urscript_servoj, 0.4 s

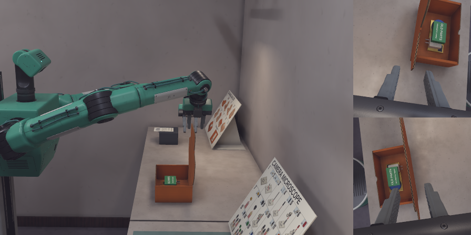R joints 116 18 -112 45 140 -88 -64, 763 -126 313, -1 42 -91, 100 1 -1, 40. L joints 99 26 -88 57 122 -82 -58, 759 119 219, -1 -55 -83, -100 -1 1, 40. Torso joints 477. Base. Camera 637 -1675 757, 3 97 -26, 100 -3 2
servoj([2.0297, 0.3063, -1.9536, 0.7923, 2.4400, -1.5303, -1.1175]) # right
rq_move(161) # right
servoj([1.7257, 0.4560, -1.5325, 1.0004, 2.1296, -1.4233, -1.0036]) # left
rq_move(163) # left
set_torso([0.477])
set_base([0.000, 0.000, 0.0000])

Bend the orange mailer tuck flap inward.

servoj([1.9932, 0.3202, -1.9427, 0.8680, 2.4075, -1.4509, -1.0901]) # right
servoj([1.7253, 0.4551, -1.5325, 0.9985, 2.1295, -1.4236, -1.0043]) # left
set_base([0.000, 0.000, 0.0002])
